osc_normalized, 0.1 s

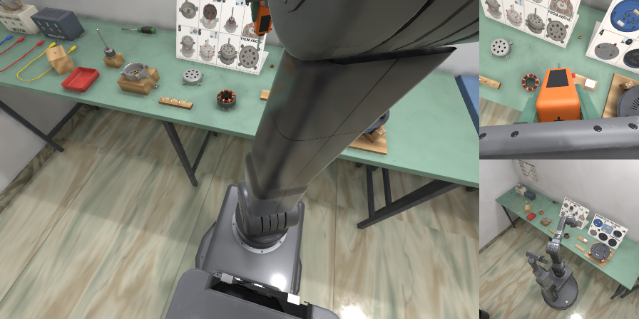R 489 112 1172, 48 14 -87, 40 -92 7, 42. Base. Camera -104 18 1432, 50 13 -86, 26 -97 0

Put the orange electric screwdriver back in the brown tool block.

[-0.026, 0.138, -0.001, -0.036, -0.054, 0.140, 0.42, 0.000, 0.000, 0.000]
